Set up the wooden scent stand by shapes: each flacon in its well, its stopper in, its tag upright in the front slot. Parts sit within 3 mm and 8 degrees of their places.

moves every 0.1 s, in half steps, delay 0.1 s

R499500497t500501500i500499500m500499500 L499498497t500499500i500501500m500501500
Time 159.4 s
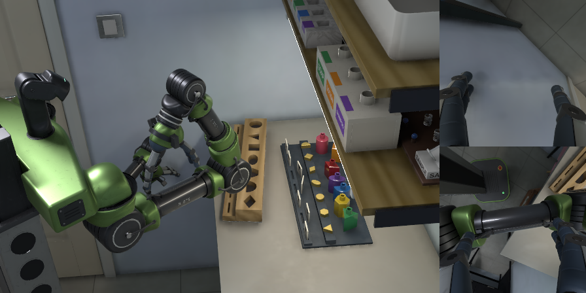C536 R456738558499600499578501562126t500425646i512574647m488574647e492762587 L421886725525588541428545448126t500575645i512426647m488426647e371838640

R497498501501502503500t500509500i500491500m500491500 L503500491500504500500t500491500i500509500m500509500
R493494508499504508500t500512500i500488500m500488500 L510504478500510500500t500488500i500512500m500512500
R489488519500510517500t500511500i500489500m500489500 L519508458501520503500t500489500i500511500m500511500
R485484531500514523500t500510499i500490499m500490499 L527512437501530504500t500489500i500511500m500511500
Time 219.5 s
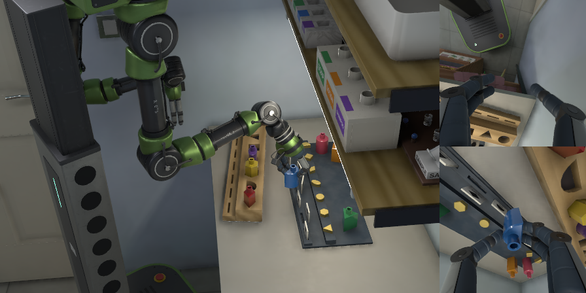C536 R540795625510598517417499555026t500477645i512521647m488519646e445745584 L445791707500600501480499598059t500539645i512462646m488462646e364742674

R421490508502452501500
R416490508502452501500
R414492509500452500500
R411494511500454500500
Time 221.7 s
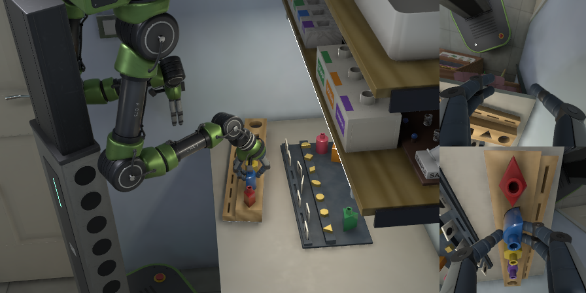C536 R508800629497598520400497500026t500477645i512521647m488519646e423740567 L445791707500600501480499598059t500539645i512462646m488462646e364742674

R498512499
R498512499
R498512499
R500512500
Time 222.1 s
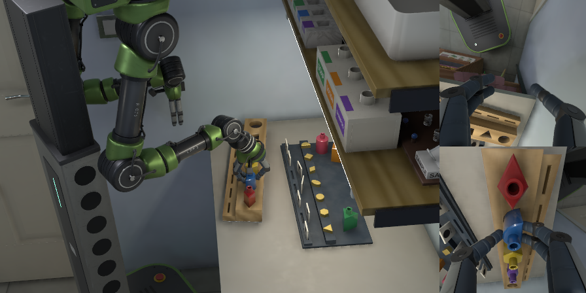C536 R508802629497598520400497500026t500477645i512521647m488519646e423740567 L445791707500600501480499598059t500539645i512462646m488462646e364742674

R501510498
hold
hold
R498500499
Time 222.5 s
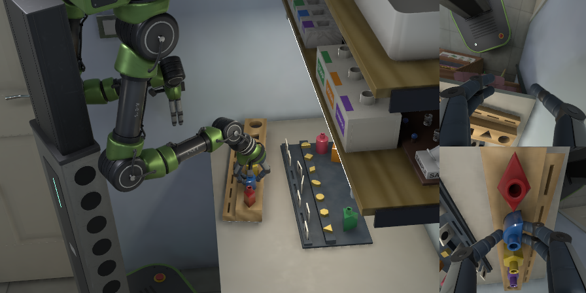C536 R508804629498598520400498500026t500477645i512521646m488519646e423740567 L445791707500600501480499598059t500539645i512462646m488462646e364742674

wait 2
Rt500509497i500491497m500492497
Rt500503499i500497499m500497499
Rt500499500i500501500m500501500
Rt500498500i500502500m500502500
Rt500497500i500503500m500503500
Rt500496500i500504500m500504500
Rt500495500i500505500m500507500
Rt500498500
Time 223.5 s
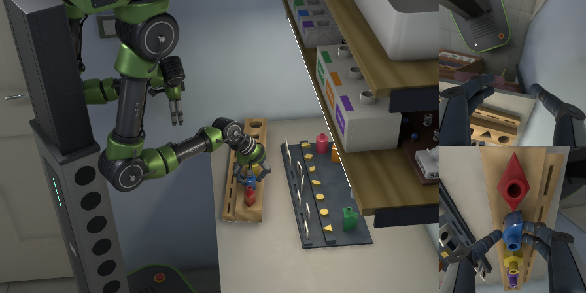C536 R508804629497598520400498500033t500473645i512524647m488522646e423740567 L445791707500600501480499598059t500539645i512462646m488462646e364742674

R498496499t500499501
R499484496
R501468492
R505452485500504500500
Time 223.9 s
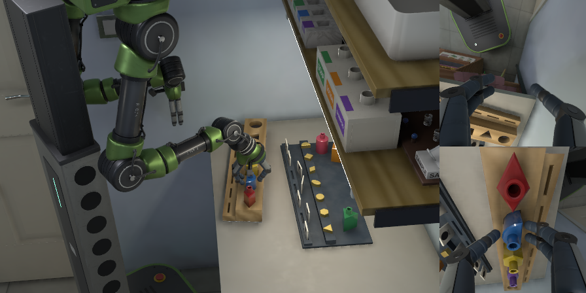C536 R508803629497598520400498500040t500470645i512528647m488528646e423740567 L445791707500600501480499598059t500539645i512462646m488462646e364742674

R516444480499508502500
R543452469497518501500
R571466455495528502500
R593482448492536504500
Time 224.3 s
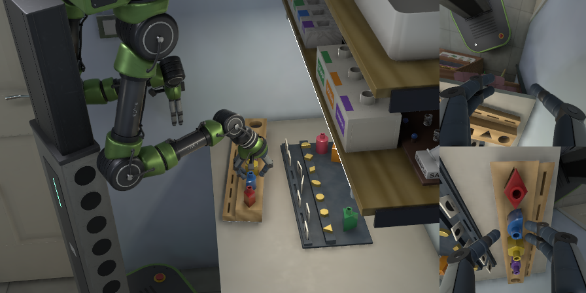C536 R511795626498598520400497504040t500470646i512528647m488528646e422740569 L445791707500600501480499598059t500539645i512462646m488462646e364742674

R600494447492542504500
R599500449490544503500
R596502452490546503500
R591502454490546503500
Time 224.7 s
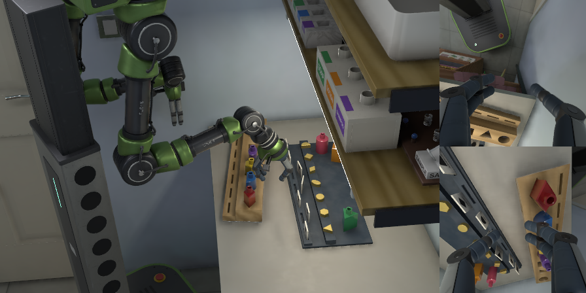C536 R527793617500599517404495526040t500470646i512528647m488528646e431743579 L445791707500600501480499598059t500539645i512462646m488462646e364742674

R588502455492546504500
R586504455492546504500
R588504455490546503500
R588504455490546503500
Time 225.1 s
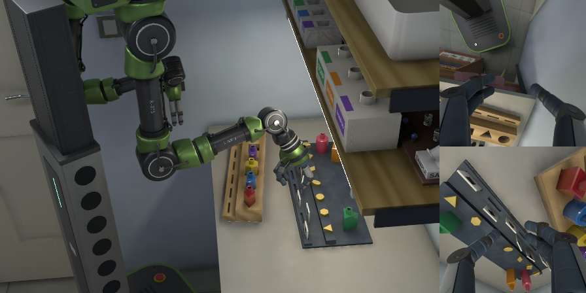C536 R542794609501599512414495551040t500470646i512528647m488528646e445745585 L445791707500600501480499598059t500539645i512462646m488462646e364742674

R590504456490546503500
R591504454492546504500
R593504453490546503500
R596506452491544501500
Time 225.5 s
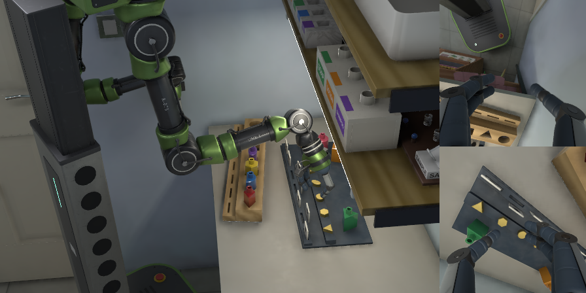C536 R558795602501600507431496572040t500470646i512528647m488528646e462744589 L445791707500600501480499598059t500539645i512462646m488462646e364742674

R594508451493540502500
R583512458495532502500
R568516465496524501500
R544520478496516501500
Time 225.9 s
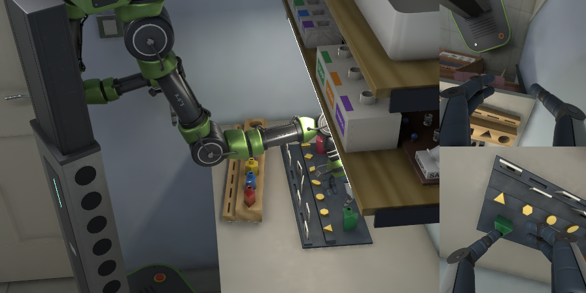C536 R574797594500600502450498587040t500470646i512528647m488528646e480740592 L445791707500600501480499598059t500539645i512462646m488462646e364742674

R524520487
R508514496498504499500
hold
hold
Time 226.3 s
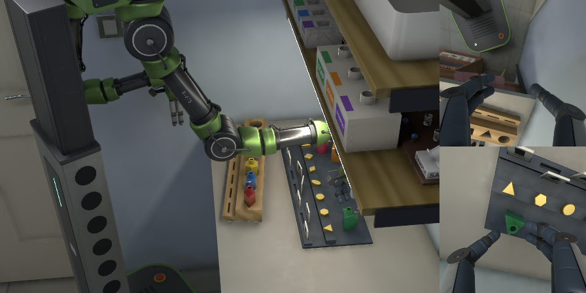C536 R580801591500600500457500590040t500470646i512528647m488528646e488736592 L445791707500600501480499598059t500539645i512462646m488462646e364742674

hold
R497512501
R497524501
R495538502
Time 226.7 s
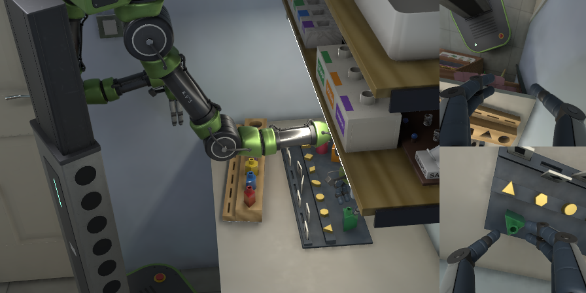C536 R580802591500600500457500590040t500470646i512528647m488528646e488736593 L445791707500600501480499598059t500539645i512462646m488462646e364742674

R497542503
R496538501
R497528501
R498516499
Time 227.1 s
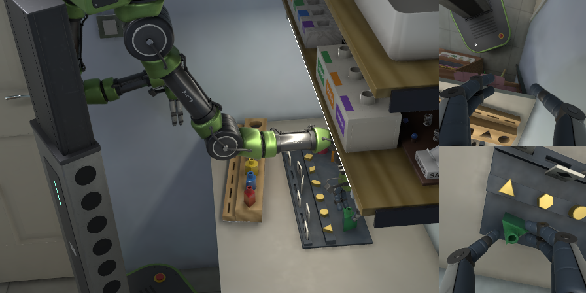C536 R580809591500600500457500590040t500470646i512528647m488528646e489736593 L445791707500600501480499598059t500539645i512462646m488462646e364742674

hold
hold
hold
Rt500505500i500496500m500496500
Ri500495500m500495500
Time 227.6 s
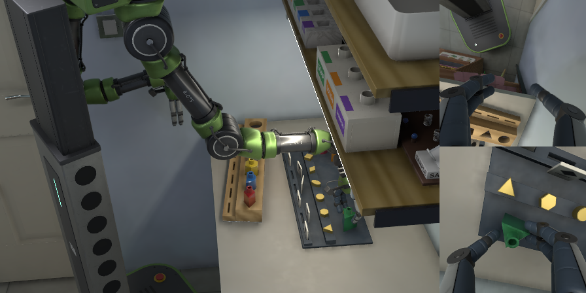C536 R580811591500600500457500590040t500471646i512528647m488528646e489736593 L445791707500600501480499598059t500539645i512462646m488462646e364742674

Rt500505500i500495500
Rt500505500i500495500m500495500
Rt500505500i500495500m500495500
Rt500505500i500495500
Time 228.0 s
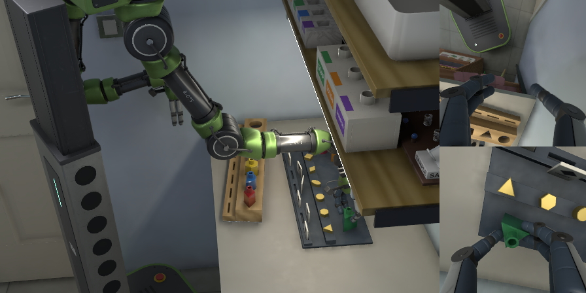C536 R580811591500600500457500590028t500477646i512522647m488522646e489736593 L445791707500600501480499598059t500539645i512462646m488462646e364742674

Rt500501500i500495500m500501500
Ri500494500m500501500
Ri500494500
Rt500500499i500493499
Rt500505498i500496498m500498499
Rt500511496i500494497m500494498
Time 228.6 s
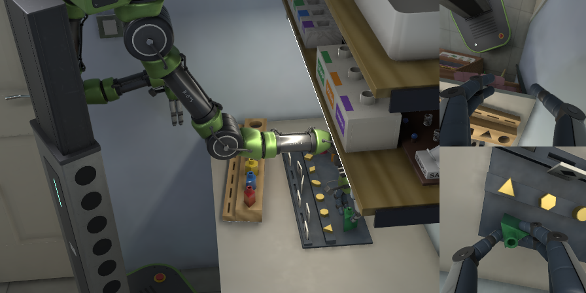C536 R580810591500600500457500590027t500476646i512518648m488522647e489736593 L445791707500600501480499598059t500539645i512462646m488462646e364742674

Rt500516495i500491496m500490497
Rt500516495i500488496m500489497
Rt500510497i500491497m500492498
hold
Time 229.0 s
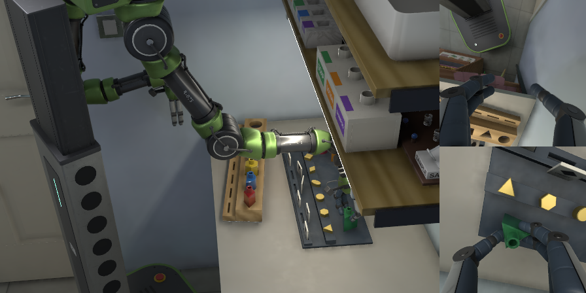C536 R580811591500600500457500590023t500480645i512518647m488521646e489736593 L445791707500600501480499598059t500539645i512462646m488462646e364742674

hold
hold
hold
R497496501
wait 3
R497482501
R494464504502498501500
R483442524502492501500
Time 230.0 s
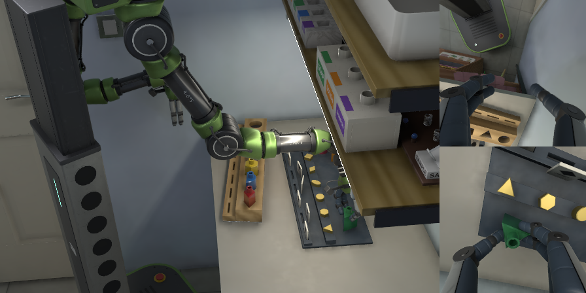C536 R580810591500600500457500590023t500480645i512518647m488521646e489736593 L445791707500600501480499598059t500539645i512462646m488462646e364742674

R468432548500486500500
R451438578500480500500t500510497i500489496m500491497
R437454599500476500500t500512496i500488496m500490497
R430472611500472500500t500513496i500487496m500489497
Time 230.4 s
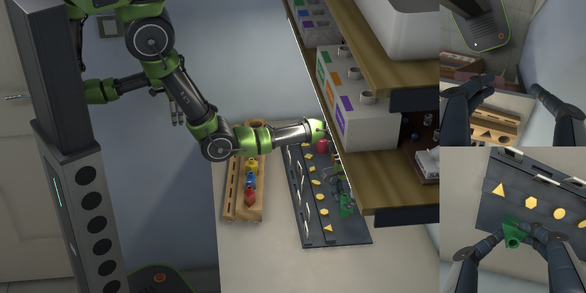C536 R576800598500600500451500587023t500480645i512518647m488521646e483738594 L445791707500600501480499598059t500539645i512462646m488462646e364742674

R426482616500470500500
R426488618502468501500
R426490618502466501500
R428492619502466501500
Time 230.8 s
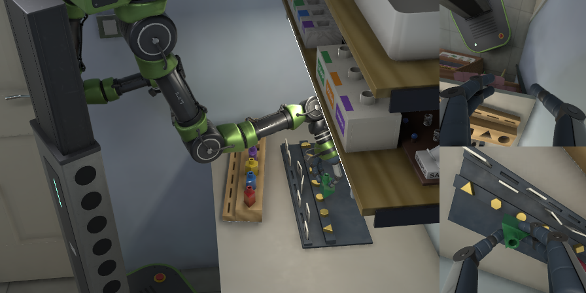C536 R564796617500600500437500578023t500479645i512518647m488521646e474741597 L445791707500600501480499598059t500539645i512462646m488462646e364742674

R426492618501464503500
R428490619501464503500
R426490618501462503500
R426490618502462501500
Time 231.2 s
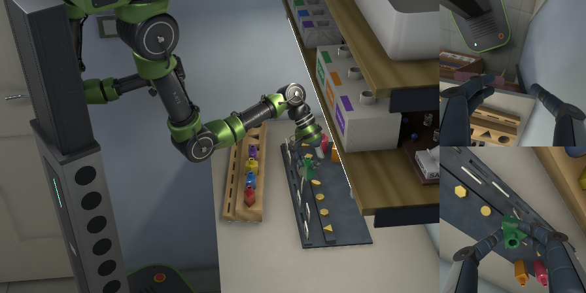C536 R552795637499600500423499563023t500479645i512518647m488520646e468742599 L445791707500600501480499598059t500539645i512462646m488462646e364742674

R426490618502464501500
R426492618502464501500
R428490619502464501500
R428492619502464501500
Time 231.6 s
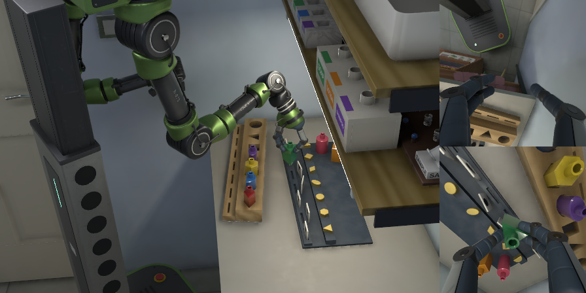C536 R540794657499600500411499545023t500479645i512518647m488520646e465742603 L445791707500600501480499598059t500539645i512462646m488462646e364742674

R428490619502466501500
R426490618502468501500
R426490616502470501500
R430492611502474501500
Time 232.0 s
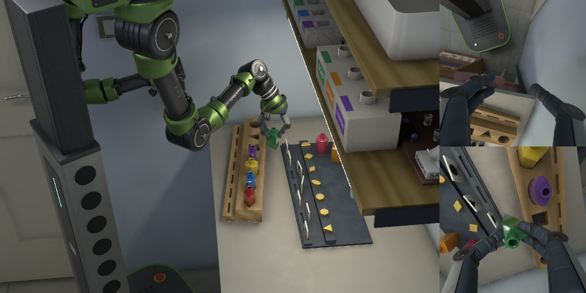C536 R528793677499600500403499526023t500479645i512518647m488520646e464741610 L445791707500600501480499598059t500539645i512462646m488462646e364742674

R436498602502478501500
R446506587501482503500
R457514567502486501500
R472520541
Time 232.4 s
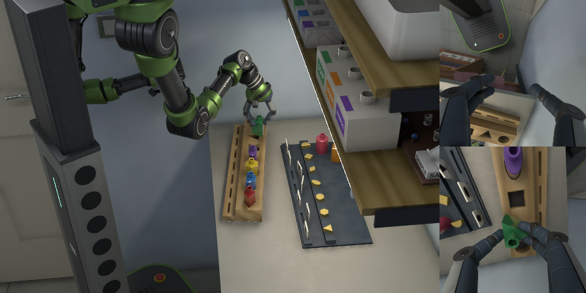C536 R517793695499600500401499512023t500479645i512518647m488520646e464738619 L445791707500600501480499598059t500539645i512462646m488462646e364742674

R485522518502496501500
R496516505
hold
hold
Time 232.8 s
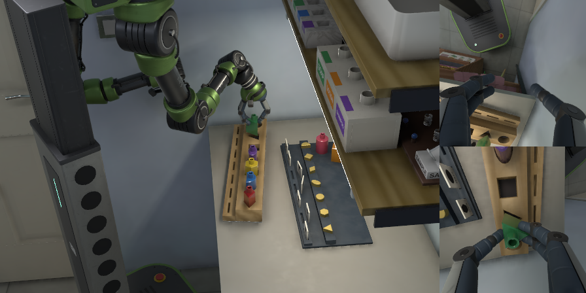C536 R514796701498600501400498508023t500479645i512518647m488520646e464736623 L445791707500600501480499598059t500539645i512462646m488462646e364742674

hold
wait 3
R499498496
hold
hold
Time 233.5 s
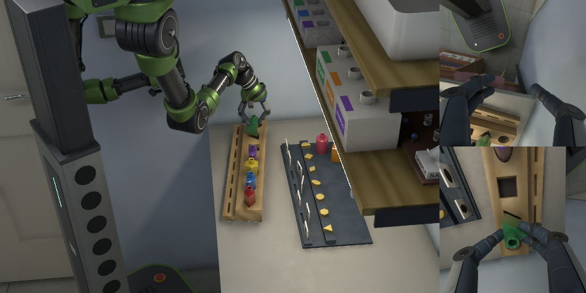C536 R514797701498600501400498508023t500479645i512518647m488520646e464736623 L445791707500600501480499598059t500539645i512462646m488462646e364742674

R501498498
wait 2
R501500498498500499500
R501504498
R501508498496500499500
